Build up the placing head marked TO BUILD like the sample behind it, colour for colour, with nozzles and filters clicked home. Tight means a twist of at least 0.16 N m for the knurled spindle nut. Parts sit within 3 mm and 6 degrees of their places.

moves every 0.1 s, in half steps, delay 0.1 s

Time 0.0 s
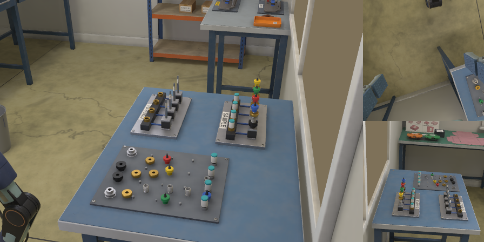C531 R371593413500600501531500595138e325498483

hold
B504500500
B516501500
B531502500
B544503500
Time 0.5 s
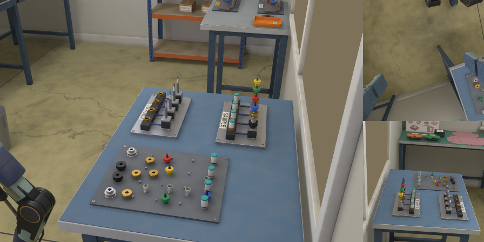C531 R373593413500600500531500595138e328498483

B553503500
B557503500
B555503500
B548503500
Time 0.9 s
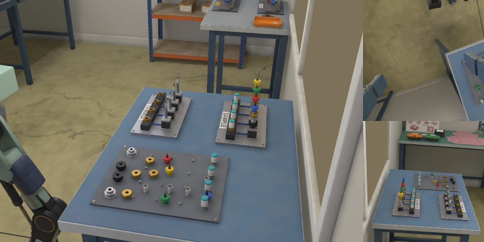C531 R398593406500600501531500595138e349498477

B538502500
B525501499
B510500499
hold
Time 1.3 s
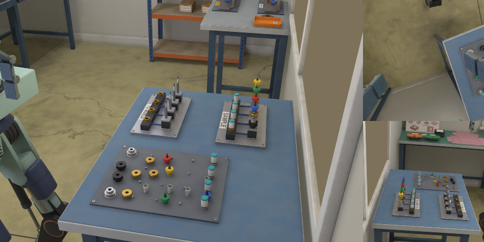C531 R413593402499600501531500595138e366498473

hold
hold
hold
hold
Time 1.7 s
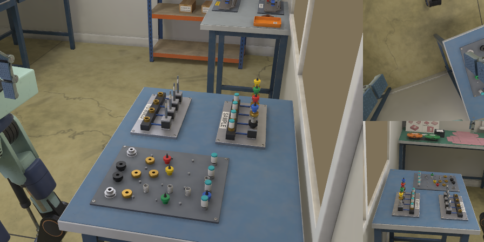C531 R412593403500600501531500595138e366498473

hold
R510510515500498500460
R521520535500498500460
R533532558500498500460
R543540573500496500460
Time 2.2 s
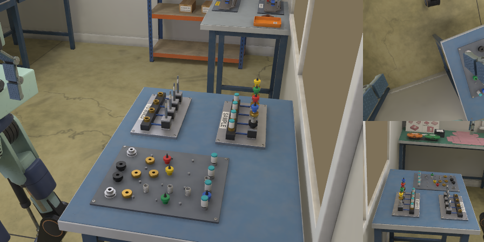C531 R414595406500600501530500595133e366498474

R550546580500496500460
R550548583500496500460
R549548582501498499460
R549548582501498499460
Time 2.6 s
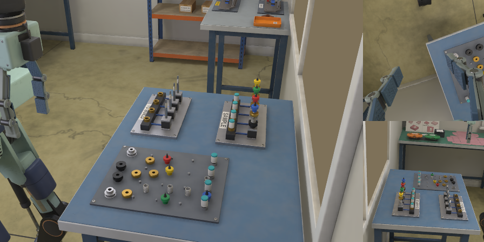C531 R424605423499600500527500596079e368497478

R550550583501496499473
R550550583
R549550582501498499500
R547550583501496499500
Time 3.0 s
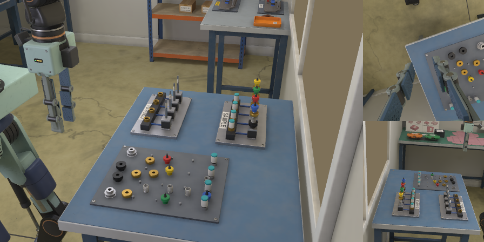C531 R434615439499600500526500597037e372498477

R549550582
R549552582501498499500e545516466
R549552582501496499500e552520467
R549552582e563524476
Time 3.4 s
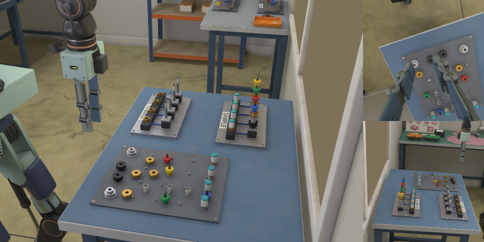C531 R446627459499600500524500597037e381501471

R547554580500498497500e571528485
R546556579500496497500
R544556575
R540556568500498500500
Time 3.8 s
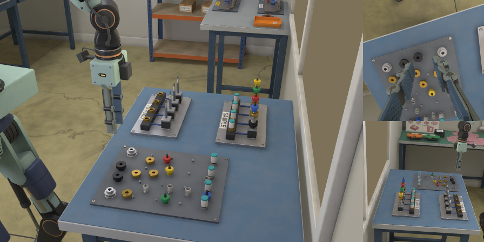C531 R457640477500600500521500598037e396507467

R529548551500496500500
R517534531
R507518513
hold
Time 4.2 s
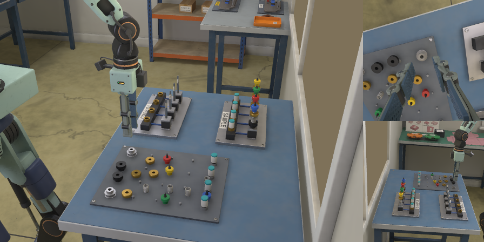C531 R463650488499600499519501598037e410514469

hold
hold
hold
hold
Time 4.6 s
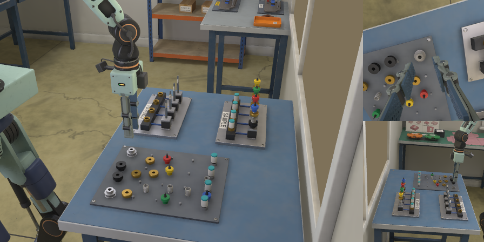C531 R464651488500600500519500598037e410514469

R499512496
R497522492
R497526492
R499524493
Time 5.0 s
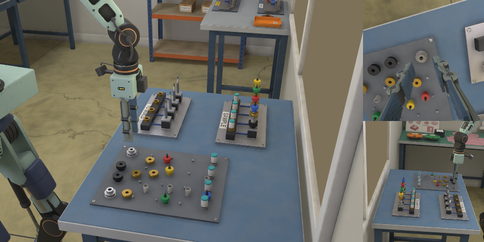C531 R463654487500600500519500598037e411515469

R497518494
R499510496
R499504499
hold
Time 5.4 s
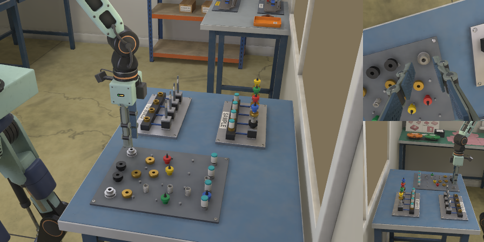C531 R463657486500600500519500598037e414517468

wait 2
R500506500501500499489
R500514500
R500526500
R500532500
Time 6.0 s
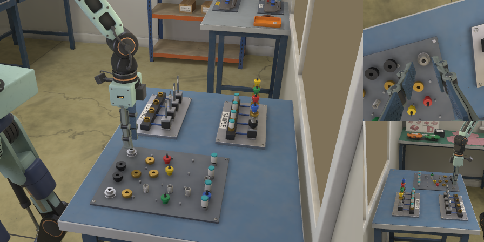C531 R463659486500600500519500598031e414518468

R500528500
R500518500
R500510500
hold
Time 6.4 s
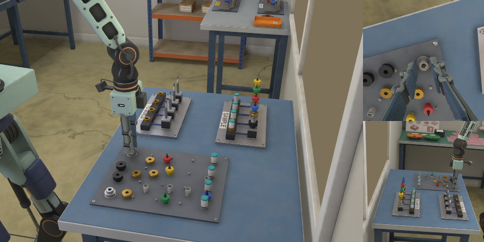C531 R463664486500600500519500598026e418521468

hold
hold
R500500500500500500485
hold
hold
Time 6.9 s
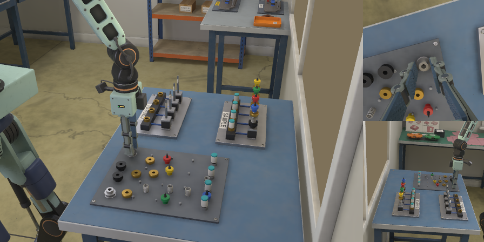C531 R463665486500600500519500598025e419521468

hold
hold
R500498500500500500493
hold
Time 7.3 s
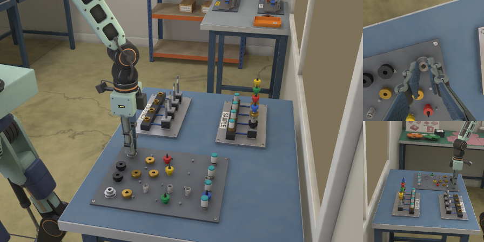C531 R463665486500600500519500598017e419521468

R500500500
hold
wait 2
R501480501
R503458506
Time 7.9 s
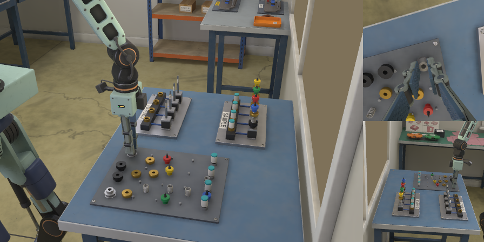C531 R463665486500600500519500598017e419521468

R507440524e470476502
R517434545
R526436565
R532444579
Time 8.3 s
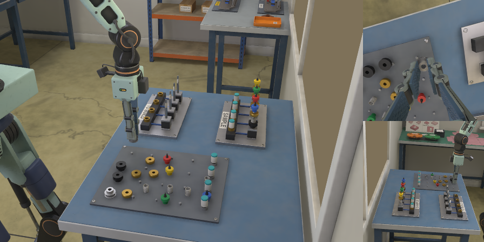C531 R465653491501600500519500598017e413516470

R533454586
R536460589
R536464592
R536468592
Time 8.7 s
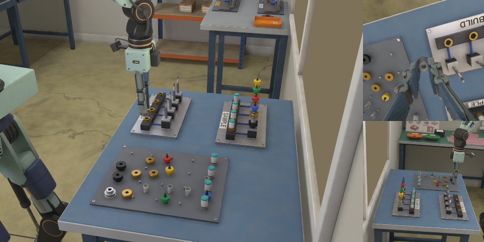C531 R472642509500600500519500598017e414515478

R536472592
R535474593e531526537
R536478595
R537482593
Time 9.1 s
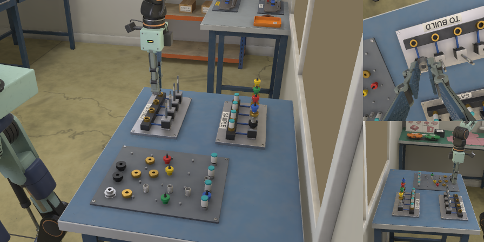C531 R480635530500600500519500598017e420519487

R537484596
R537488596
R537494590
R533500583
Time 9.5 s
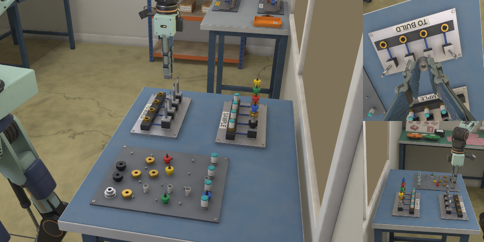C531 R489632551500600500519500598017e427527499

R524510563
R514516540
R506510517
R501502504
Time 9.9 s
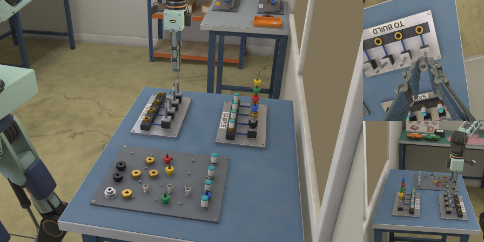C531 R494633565500600500519500598017e433536509

hold
hold
R503506497
R506512497
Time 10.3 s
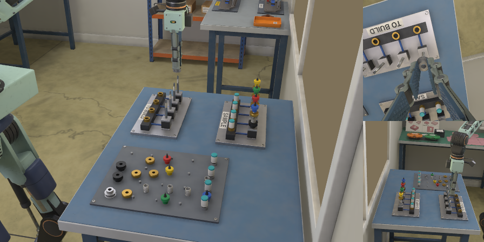C531 R495634565501600500519500598017e433536509

R504516499
R501516501
R500514500
R500514500
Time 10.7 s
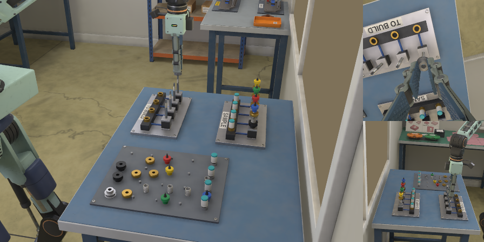C531 R495636565500600500519500598017e434537510

R500518500
R500524500
R500534500e513518496
R499542499e517522497
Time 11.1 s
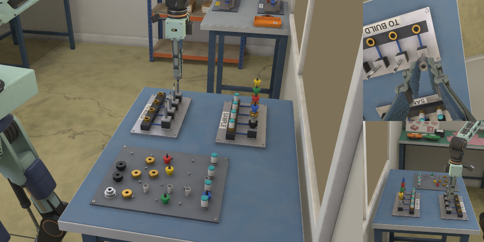C531 R495641565500600500519500598017e435539510

R500542500e511518503
R500540500
R500532500
R500526500
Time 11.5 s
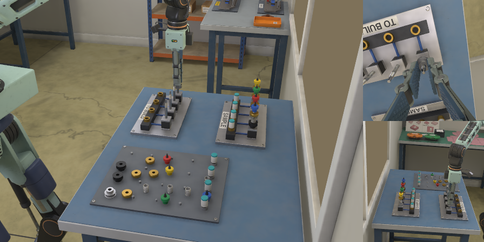C531 R495650565500600500519500598017e437543510

R500516500
R500510500
R500506500
hold
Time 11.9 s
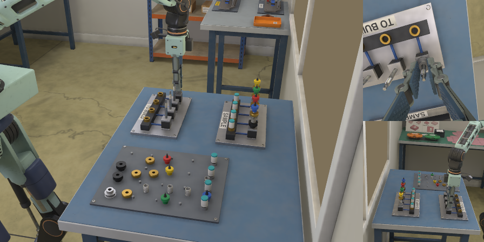C531 R495654565500600500519500598017e438545511

hold
R500500500500500500520
hold
hold
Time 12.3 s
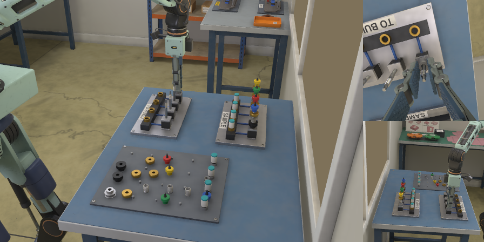C531 R495654565501600500519500598021e438545511

hold
hold
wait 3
R500480500
R501458499500498500500
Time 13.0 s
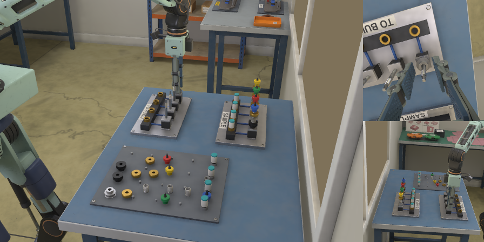C531 R495654565501600500519500598037e438545511

R499432493500490500500
R494420483499482501500
R483432455499478501500
R471456424500478500500
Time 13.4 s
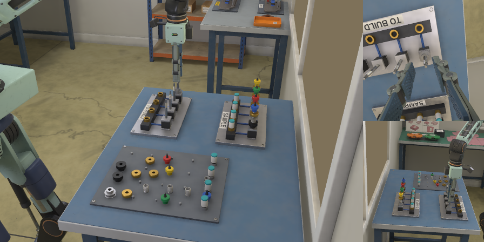C531 R495641563501600500511500599037e435538508

R465478407501478501500
R463492404500478503500e471456427
R463502404499478501500e471464429
R464508403499478501500
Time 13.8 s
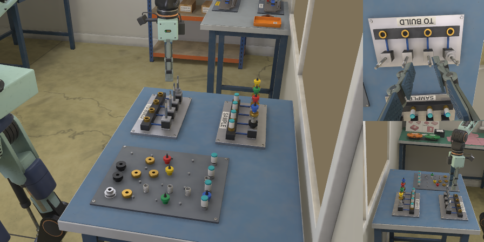C531 R488635547501600501497499600037e427526493

R464512403499476501500
R464514403499478501500
R465516404499478501500
R465520404499478501500
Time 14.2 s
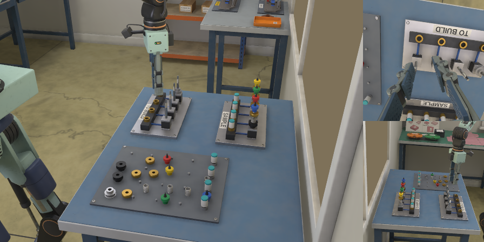C531 R479637523501600500477500597037e420519480

R464522405499478501500
R464522405500478500500e469492446
R464524405500478500500e471496446
R465528404499478501500e473498451
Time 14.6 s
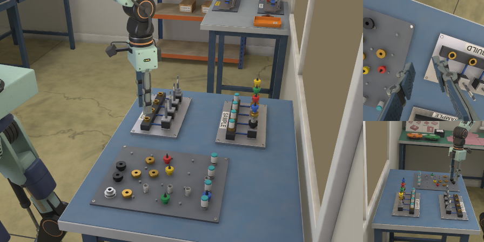C531 R471642503500600500461500592037e412516469

R467530408499478501500e477500455
R466532410499478501500e479504453
R467534411499478501500e481508453
R470538420499478499500e484512456
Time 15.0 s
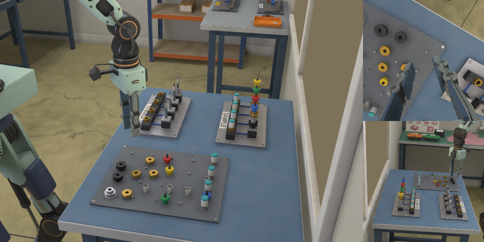C531 R464648485500600501447500585037e406516458

R478536442499478499500
R487528465499480501500
R494516486499488501500
R499506496
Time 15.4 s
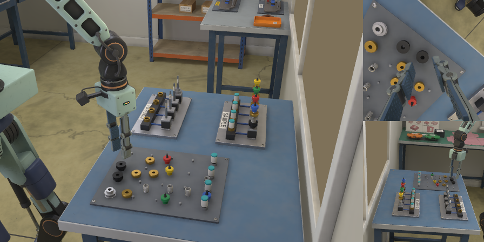C531 R458656469500600501432500574037e405519449

hold
hold
R499506501
R499514501
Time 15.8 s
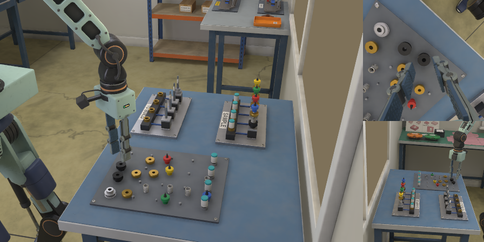C531 R458657468500600500431500573037e405520449

R499524501
R500530500
R500530500
R500526500
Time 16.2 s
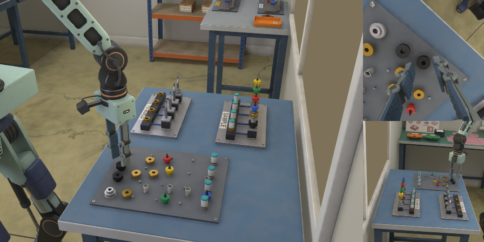C531 R458662469500600500431500573037e408522449

R500520500
R500512500
hold
R500502500
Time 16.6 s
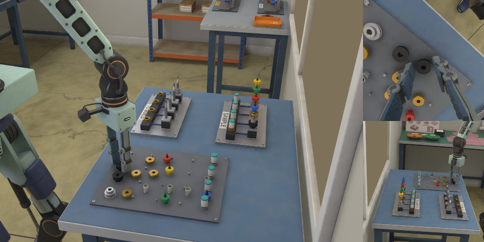C531 R458666468500600500431500573037e411524449

hold
R500500500
R500500500500500500484
hold
hold
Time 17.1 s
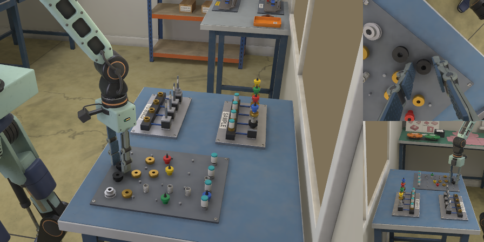C531 R458666468500600500431500573036e411524449

hold
hold
R500500500500500500492
hold
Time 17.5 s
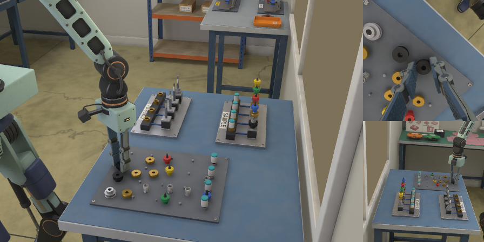C531 R458666468500600500431500573026e411524449

hold
R500480503500510500504
R503458508500520500500
R513442532500524500500
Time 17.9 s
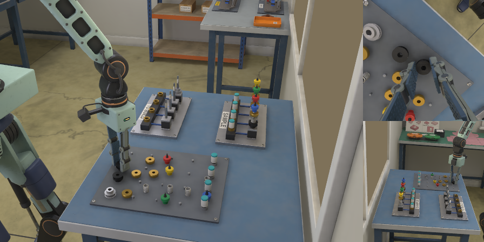C531 R458665469500600500433500575026e410523450

R523438556501526501500
R532442576501526501500
R534450585500524500500
R537456590500524500500e516494544
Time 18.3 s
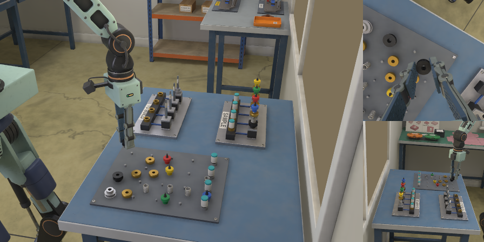C531 R461653477500600500447500585026e408517458

R539460592500524500500
R537464590501524501500
R537466593503524500500
R537470593501524499500
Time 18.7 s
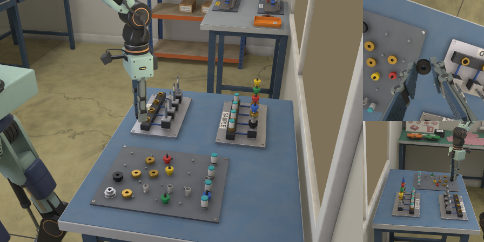C531 R471643499499600500466500594026e412516468

R539472592500524500500
R539474595500524500500
R540478596501524499500
R539480597501524499500e536526549
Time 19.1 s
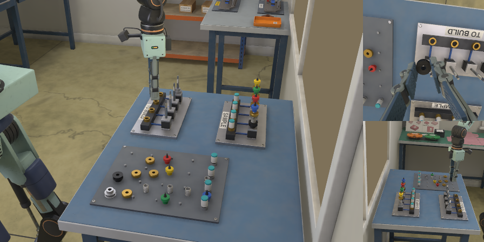C531 R478637517499600500482500598026e419518480

R539486595500524500500
R539496592501524499500
R536504586501524499500
R524514561500524497500
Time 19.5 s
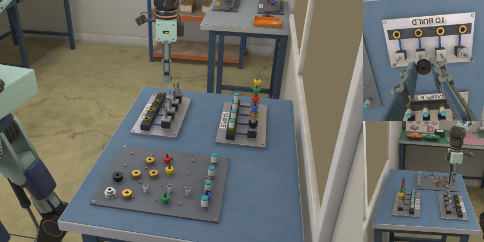C531 R488633541499600500503500600026e427525492

R514524537501524499500
R507518516501514499500
hold
hold
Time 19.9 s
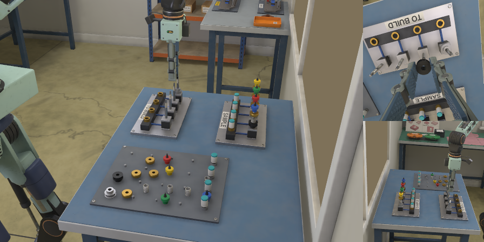C531 R492637551499600500518500598026e431531500

hold
R500506497
R500512497
R500514500
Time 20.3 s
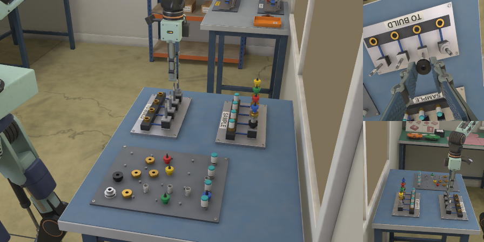C531 R492637550500600500518500598026e431531500

R500514500
R500518500
R500524500
R499534501
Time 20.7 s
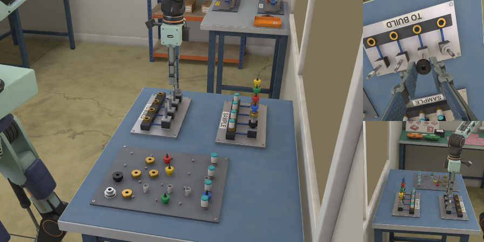C531 R492641550500600500518500598026e432532500

R499540501
R500544500
R500542500e516522498
R500532500
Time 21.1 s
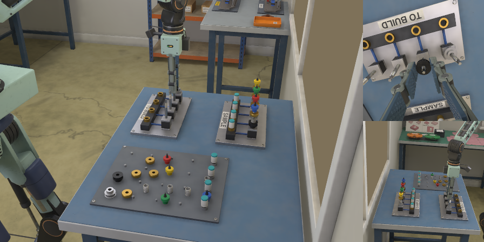C531 R492649550500600500518500598026e434536501

R499524499
R500516500
R500512500
R500506500
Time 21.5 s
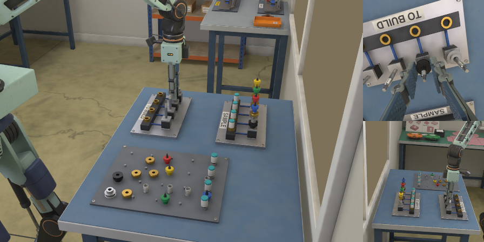C531 R492655550500600500518500598026e436539501

hold
R500500500
hold
R500500500500500500511
hold
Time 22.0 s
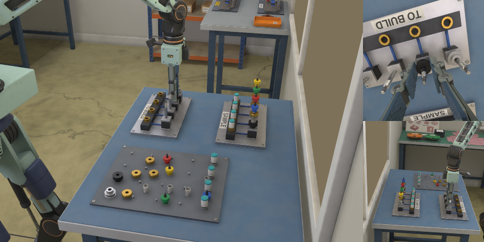C531 R492656550500600500518500598026e437539501

hold
hold
hold
hold
R500480500
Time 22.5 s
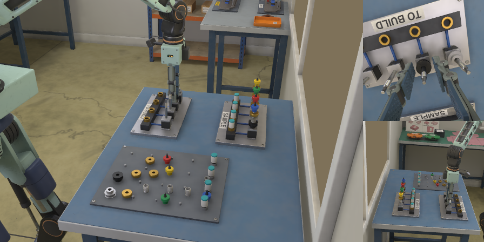C531 R492656550500600500518500598037e437539501

R500456500
R499428499
R499414493
R488428463
